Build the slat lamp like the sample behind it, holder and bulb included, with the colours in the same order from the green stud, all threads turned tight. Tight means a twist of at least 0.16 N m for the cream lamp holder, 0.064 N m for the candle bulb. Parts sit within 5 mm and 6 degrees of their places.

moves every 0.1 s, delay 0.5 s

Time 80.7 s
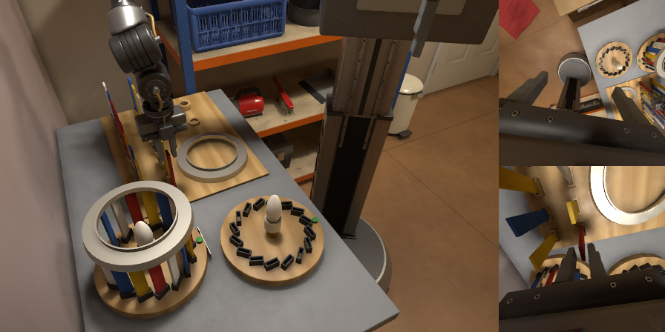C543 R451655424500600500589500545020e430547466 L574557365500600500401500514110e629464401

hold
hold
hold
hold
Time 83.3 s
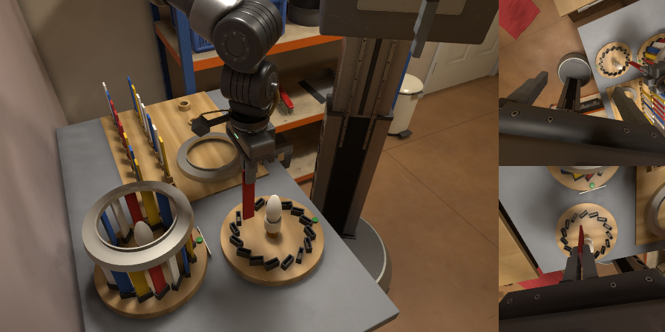C543 R505628375500600501452499588005e458534403 L574557365500600500401500514110e629464401

R500513499
R499505501
hold
hold
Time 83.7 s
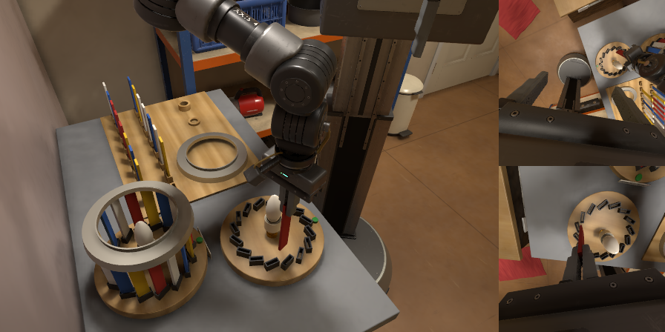C543 R523639364499600500426499567005e475542389 L575557365500600500401500514110e629464401

hold
R500500500
R500501501
R500503501
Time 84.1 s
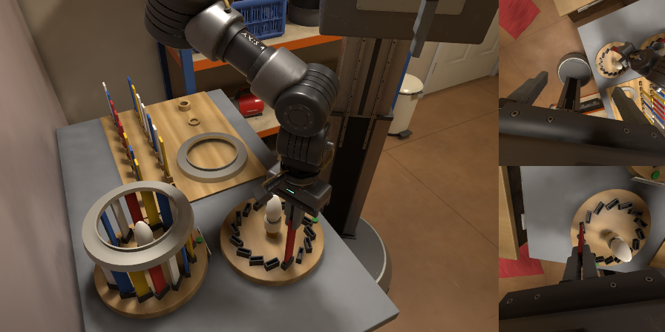C543 R524645363500600500424500565005e477547388 L574557365500600500401500514110e629464400

R500505501
R501505500
R501505500
R500505500
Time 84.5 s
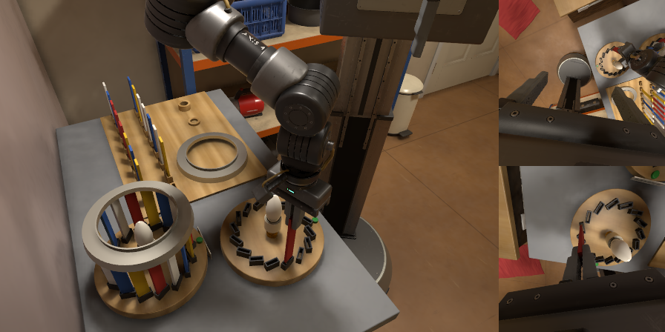C543 R525645363500600500424500565005e477547388 L575557365500600500401500514110e629464400

R500506500
R500506500500500500500
R500508500
R500501499
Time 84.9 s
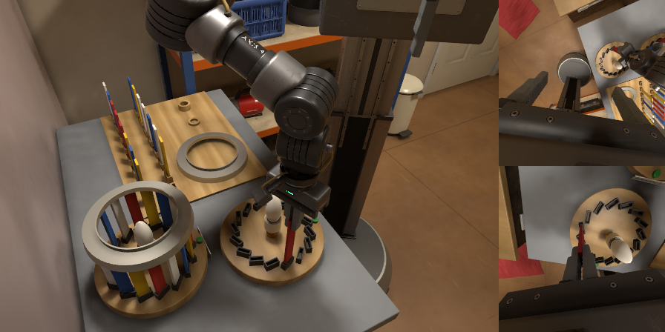C543 R525647363500600500424500565005e478548388 L574557365500600500401500514110e629464400

hold
R500495499
hold
hold
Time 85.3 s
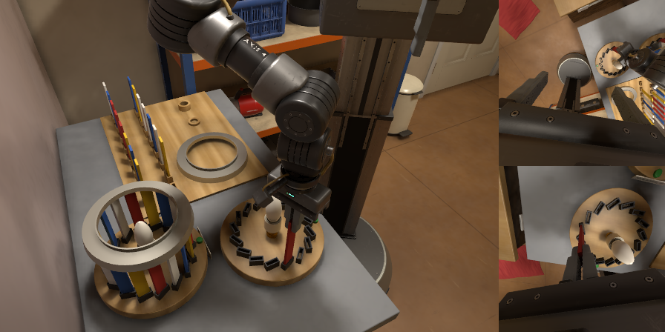C543 R525648363500600500424500565005e478549388 L575556365500600500401500514110e629464400

hold
hold
R500501500
R500503500
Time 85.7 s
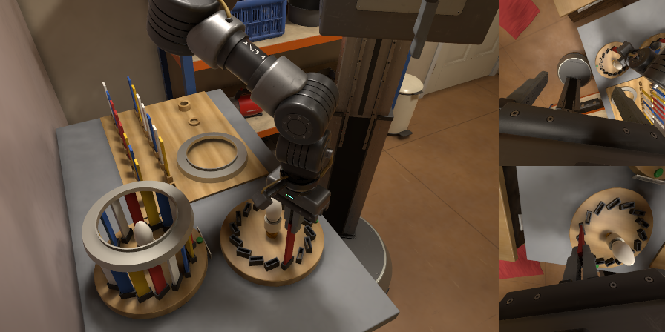C543 R525648363500600501424500565005e478549388 L574557365500600500401500514110e629464400

R500505501
R500505501
R501505500
R500505499
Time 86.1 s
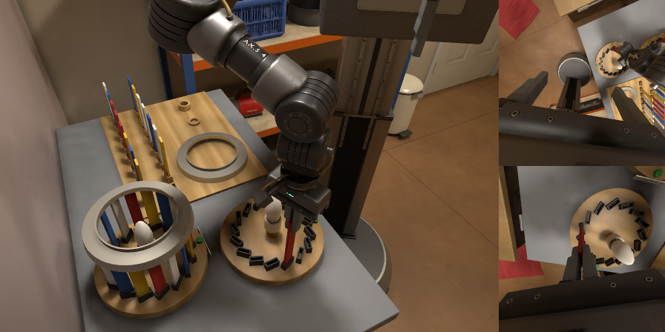C543 R525648363500600500424500565005e478549388 L575557365500600500401500514110e629464400

R500506500
R500505500500500500515
R501504500
hold
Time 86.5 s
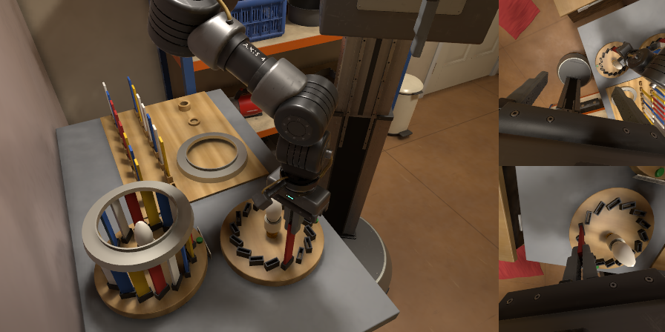C543 R525650363500600500424500565005e478550388 L575557365500600500401500514110e629464400

hold
hold
hold
hold
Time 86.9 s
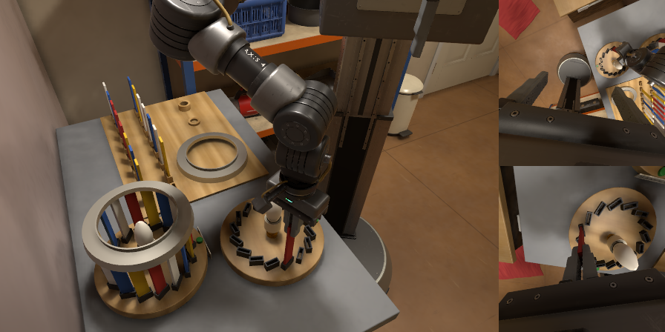C543 R524652363500600500424500565005e479552388 L574557365500600500401500514110e629464400

hold
R499500501
hold
hold
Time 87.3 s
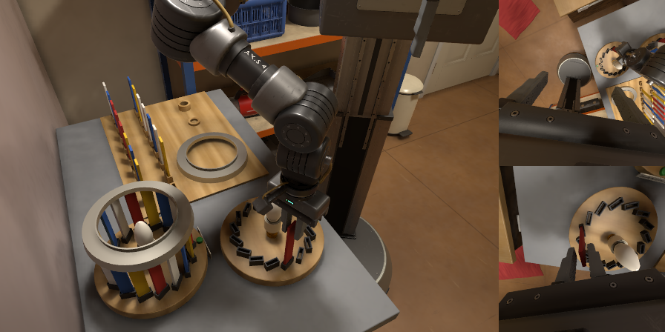C543 R525652363500600500424500565020e479552388 L575557365500600500401500514110e629464400

hold
hold
hold
R500490501
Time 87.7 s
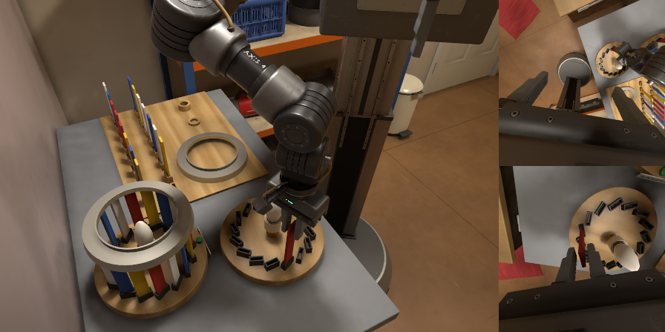C543 R524652363500600500424500565020e479552388 L574557365500600500401500514110e629464400

R500479501
R498470502500499500500
R494468506500498500500
R485467514500495500500
R474470524500490500500
R463476533501486500500e461477528
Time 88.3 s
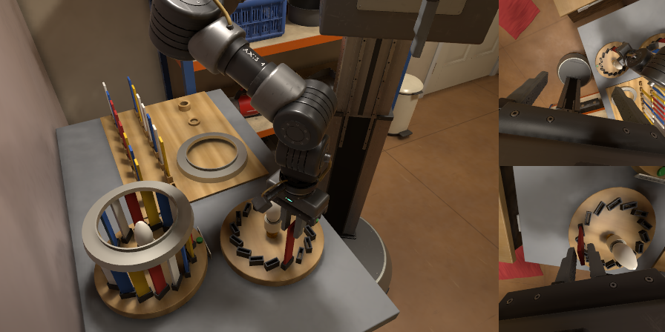C543 R524650363500600500424500565020e478551388 L574557365500600500401500514110e629464400

R456481539501483500500
R453485543501481500500
R453490544500479500500
R453495544500478500500
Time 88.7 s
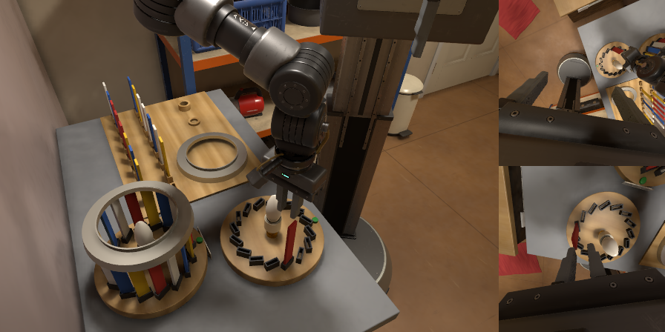C543 R521637367500600499421500561020e473543390 L575557365500600500401500514110e629464400

R453499543501477500500
R453502544501477501500
R452504544500477501500
R452505544500477500500e473507571
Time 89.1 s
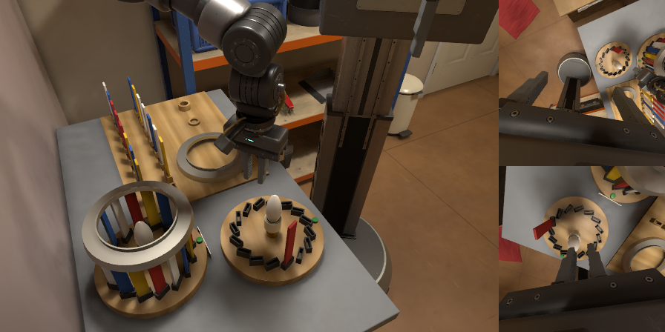C543 R503630383500600500408500540020e456535404 L574557365500600500401500514110e629464400

R452506544500477500500e478506575
R453507543500478500500
R454509543500479500500
R454513542501481501500
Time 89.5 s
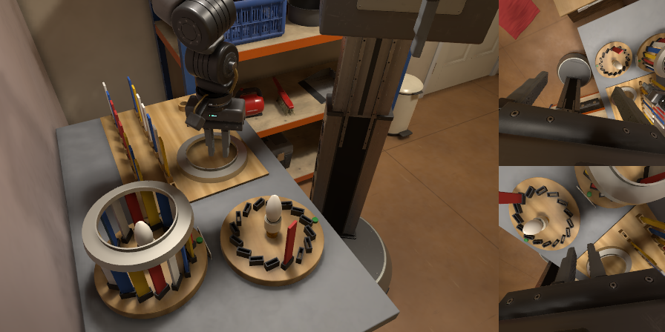C543 R484629401500600500400500509020e440536428 L574557365500600500401500514110e629464400

R455518541501482501500
R461523536500486501500
R469525528500490500500
R481524518
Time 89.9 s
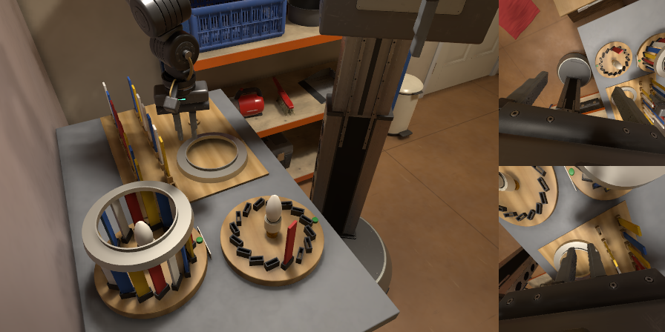C543 R465632418500600499402500478020e430539458 L574557365500600500401500514110e629464400

R490521508
R497513502
hold
hold
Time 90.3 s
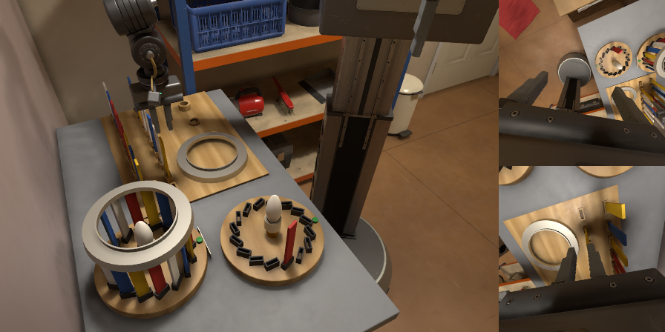C543 R448640434500600500410500457020e430544484 L574557365500600500401500514110e629464400

hold
hold
hold
hold
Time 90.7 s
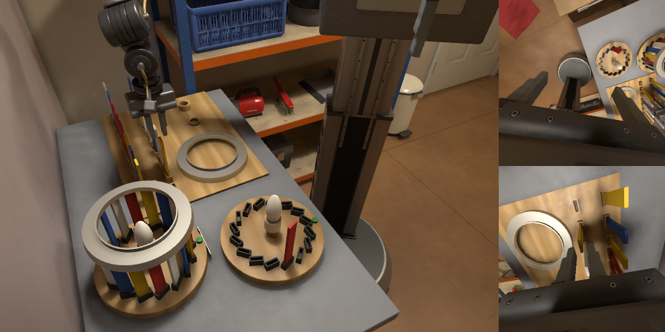C543 R444647437500600500411500455020e431545487 L574557365500600500401500514110e629464400

R501500499
hold
hold
R501499500
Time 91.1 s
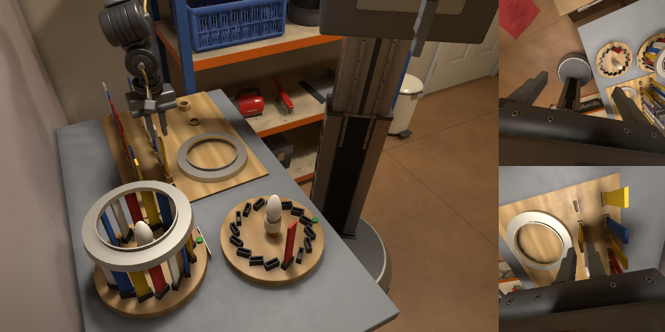C543 R444647438500600500411500455020e431545487 L574557365500600500401500514110e629464400

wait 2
R500509500500499500500
R501517501
R501522501
R500521500
R500516501
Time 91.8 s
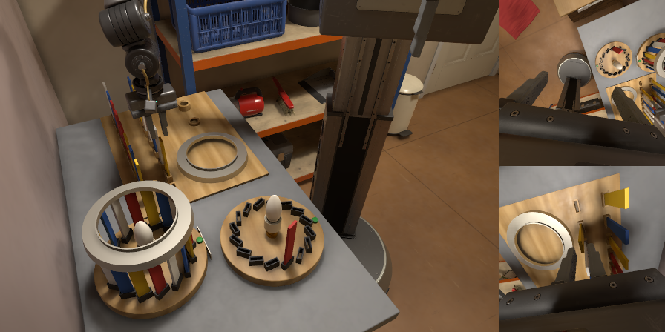C543 R444647437500600500411500455020e431545487 L574557365500600500401500514110e629464400

R500509501500500500480
R501504500
hold
R500501500
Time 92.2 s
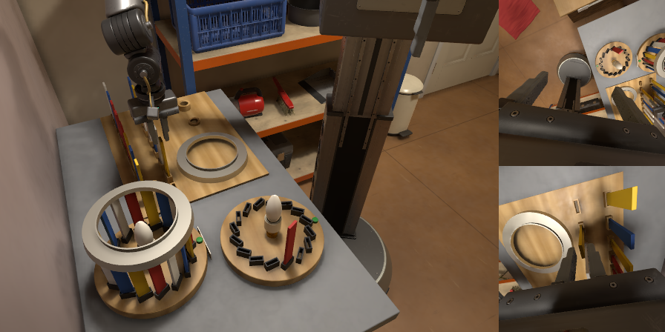C543 R444653437500600500411500454020e430545483 L574557365500600500401500514110e629464400

R500501500
hold
hold
hold
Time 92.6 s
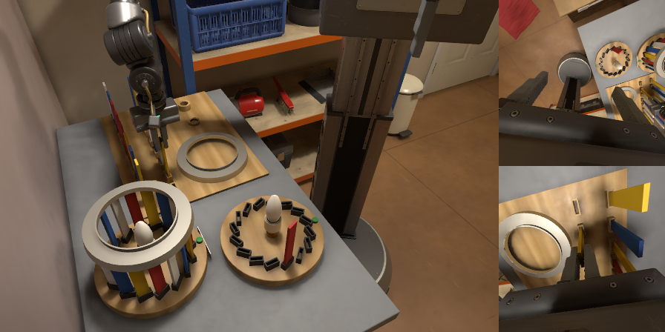C543 R444657438500600501411500454006e430545480 L574557365500600500401500514110e629464400

hold
R500490500
R501478500
R504468496500503500500
R510464490500507500500
R521463478500512500500
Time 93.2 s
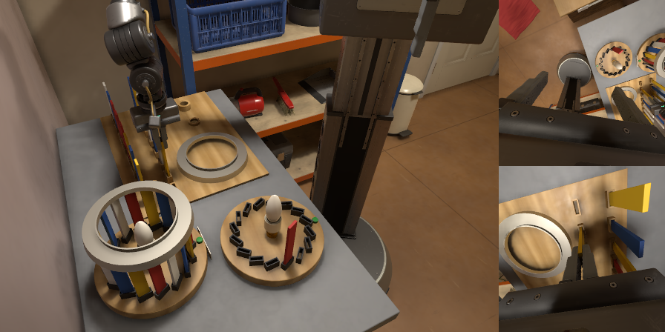C543 R444657438500600500411500454005e430546480 L575557365500600500401500514110e629464400

R532465467500518500500
R539471458501524500500
R543475452501528500500
R545480451501530500500
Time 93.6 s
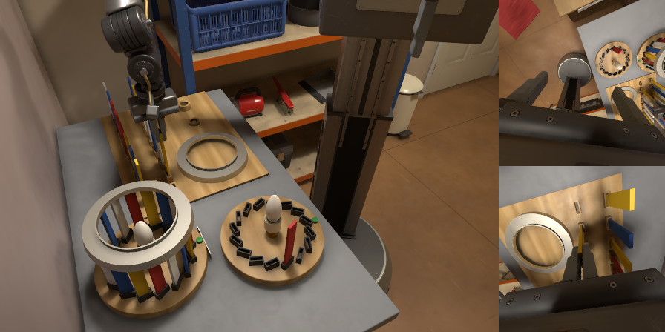C543 R445648437500600500410500456005e431545485 L574557365500600500401500514110e629464400

R547484451500532500500
R548489451500534500500e518489423
R547492451500535500500e524488425
R547494450500535500500e530488428
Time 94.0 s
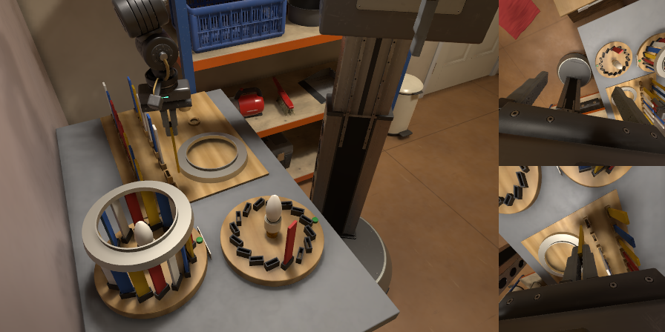C543 R458635423500600500402500482005e430543474 L574556365500600500401500514110e629464400

R548496450499534500500e535490433
R548501450499532500500e540495437
R547506451500531500500
R546512453500529500500
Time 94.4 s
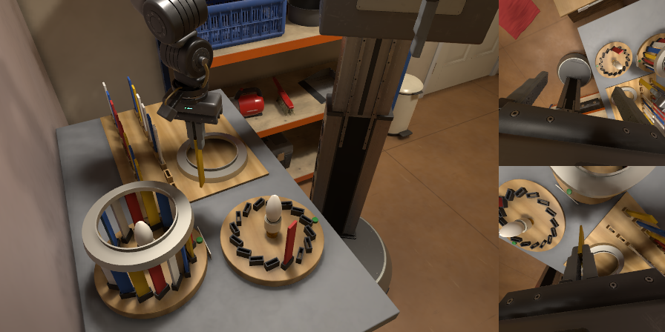C543 R476629403500600500404500526005e433539443 L574557365500600500401500514110e629464400

R544518455499526500500
R538525461499519500500
R530529469499513500500
R517528481499507500500
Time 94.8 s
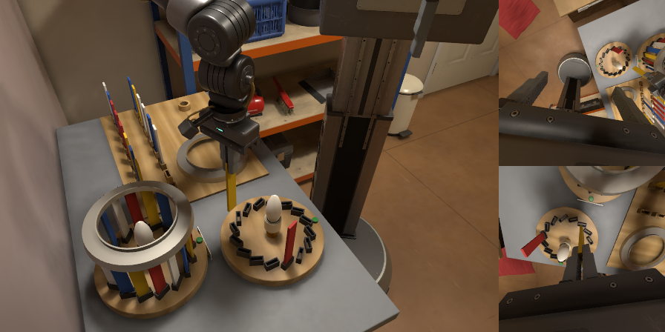C543 R495629382500600500426499567005e447535415 L574557365500600500401500514110e629464400

R507524491
R500514498
hold
R499500501
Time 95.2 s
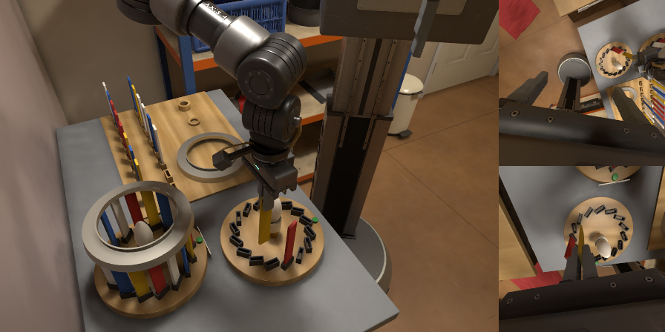C543 R512637365500600501451499587005e465541396 L575557365500600500401500514110e629464401

hold
hold
R500501500
R500502501
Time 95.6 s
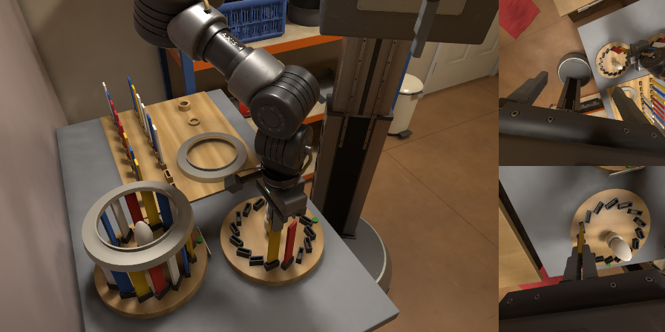C543 R516645361500600500455500589005e472548392 L574557365500600500401500514110e629464401

R500503501
R500504501
R500505500
R501506500
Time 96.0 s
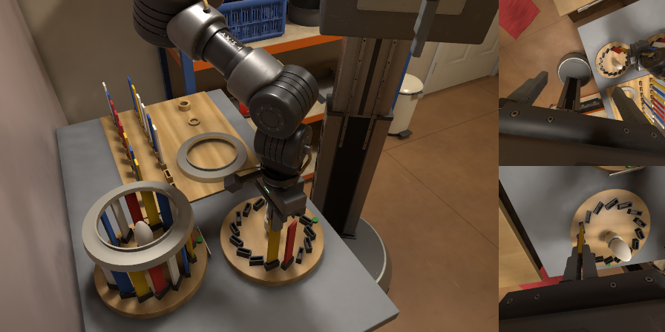C543 R516645362500600500454500589005e471548392 L575557365500600500401500514110e629464401

R501505500
R500505500
R500505500
R500505500
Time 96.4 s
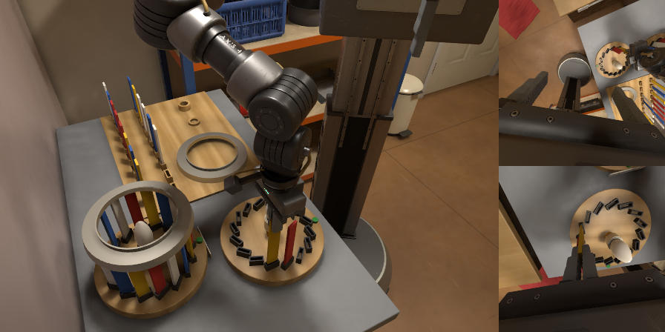C543 R516647362500600500454500589005e471549392 L574557365500600500401500514110e629464400

R500505500
R500505500
R500506500
R500505500
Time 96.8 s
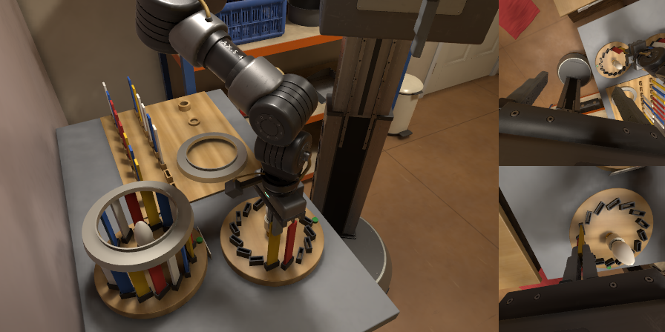C543 R516649362499600500454500589005e472550392 L575557365500600500401500514110e629464400

R500504500500500500515
hold
hold
hold
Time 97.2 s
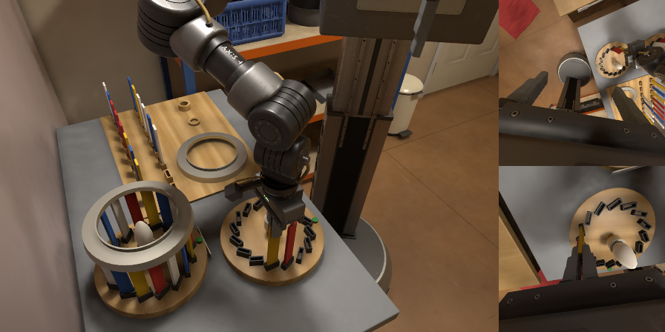C543 R516651362500600500454500589005e472552392 L574557365500600500401500514110e629464401

hold
hold
hold
hold
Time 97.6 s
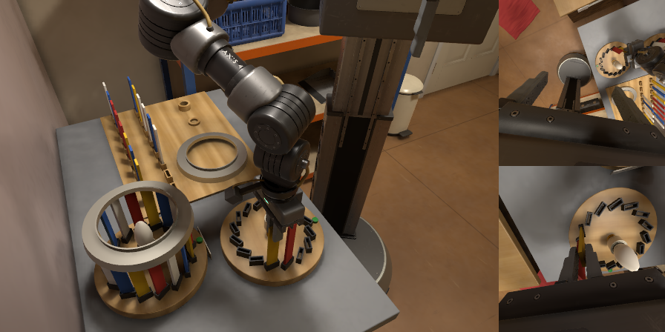C543 R516652362500600500454500589020e473553392 L574557365500600500401500514110e629464401

hold
hold
R500500501
hold
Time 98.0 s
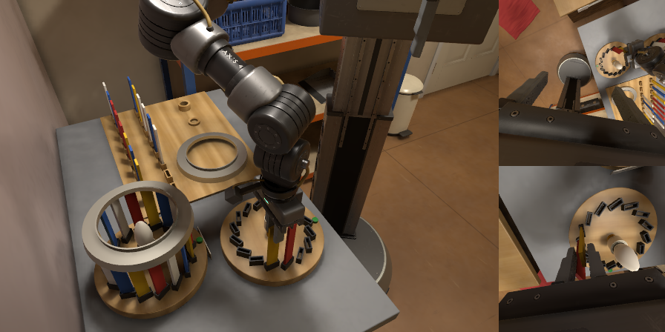C543 R516652362500600500454500589020e473553392 L574557365500600500401500514110e629464401

hold
hold
R500489500e498490500
R500478501e495482501
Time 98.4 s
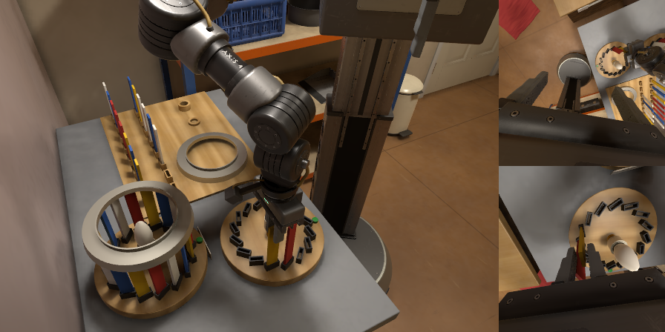C543 R516652362500600500454500589020e473553392 L574557365500600500401500514110e629464401

R497468503500499500500e493477502
R493467509500497500500e487476507
R483467519500492500500e477477515
R473472531501486500500e468479525
R464476541501481500500
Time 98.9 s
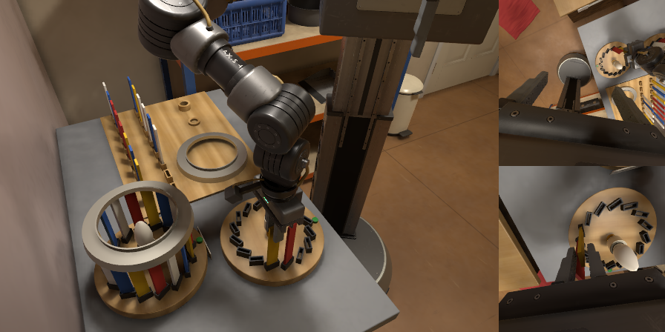C543 R516651362500600500454500589020e472552392 L574557365500600500401500514110e629464401

R458481547500477500500
R455488551500475500500
R455494551501473500500
R456499551501472500500
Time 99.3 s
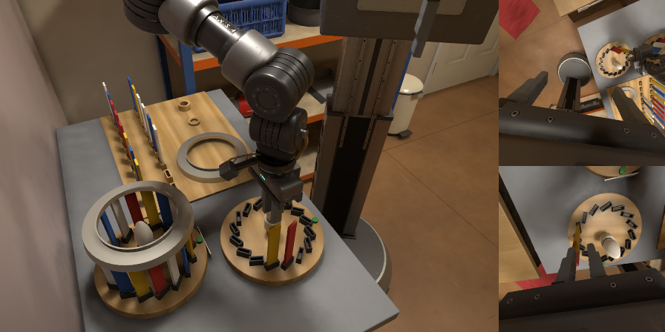C543 R512638365500600500450500587020e467542395 L575557365500600500401500514110e629464400

R456502552501470500500
R455504551500470500500
R454504552500469500500
R455504552500469500500
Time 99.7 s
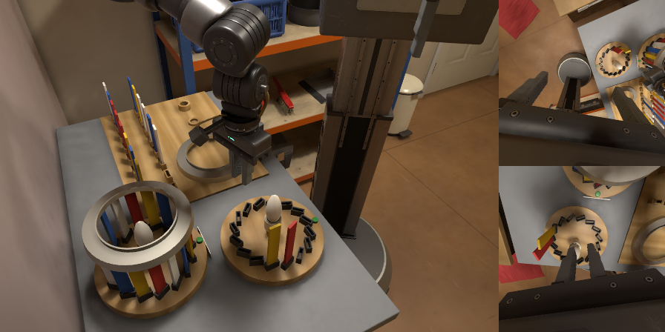C543 R496630383500600499426500568020e449537412 L574557365500600500401500514110e629464400

R455504552501470500500
R455505551501471500500
R456506550500473501500
R457511549500475500500
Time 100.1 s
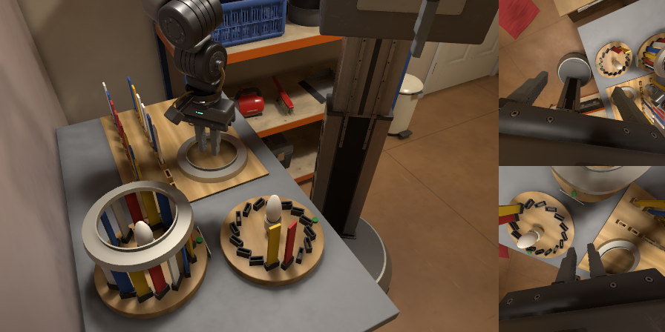C543 R478630404500600500406500533020e435538439 L575557365500600500401500514110e629464400

R458515548500477500500
R461520543500481501500e512498547
R468524535500486501500e509495532
R479526523500492501500e505497514
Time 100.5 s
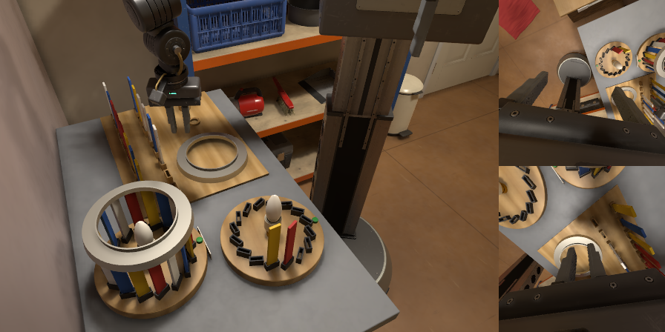C543 R460632425501600500400501492020e429542472 L574557365500600500401500514110e629464400

R489523511e501501502
R496514503e500503498
Re500503499
hold
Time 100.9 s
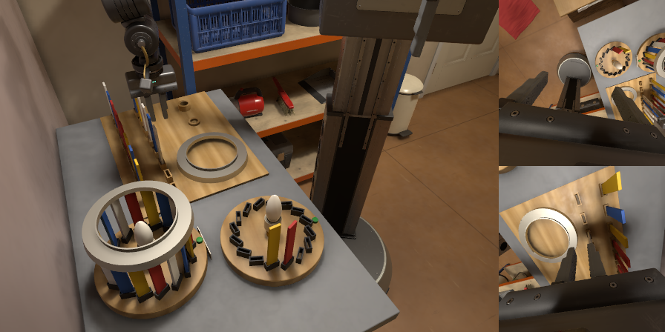C543 R443638445501600500408500461020e434544499 L574556365500600500401500514110e629464400

hold
hold
hold
hold
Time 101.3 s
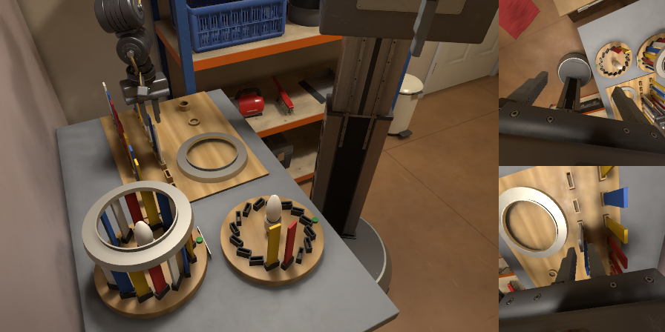C543 R437647451500600500411500455020e435544502 L574557365500600500401500514110e629464400

R501500499
R501500499
hold
hold
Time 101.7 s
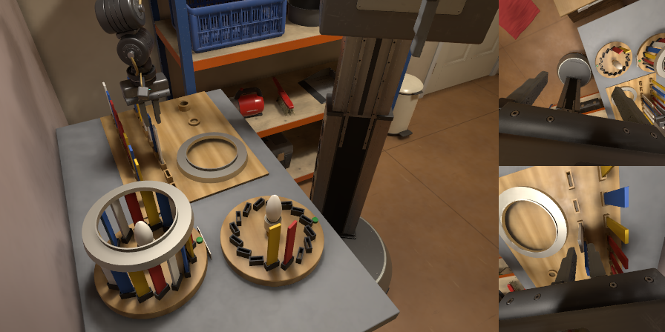C543 R437647451500600500411500455020e435544502 L574557365500600500401500514110e629464400

R501508500
R501517500500499500500
R500522501
R500521500e494496483
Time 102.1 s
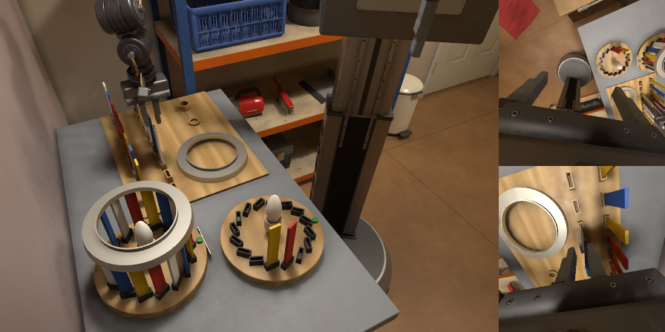C543 R437647451500600500411500455020e435544502 L574557365500600500401500514110e629464400

R500515500
R501509500500500500480
R500504500
R501502501
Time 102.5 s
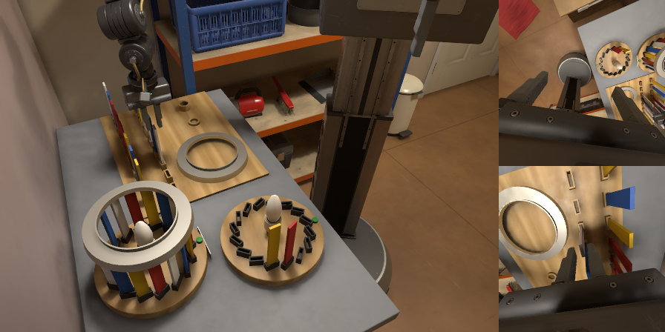C543 R437652451500600500411500454020e434544500 L574557365500600500401500514110e629464400

hold
hold
hold
hold
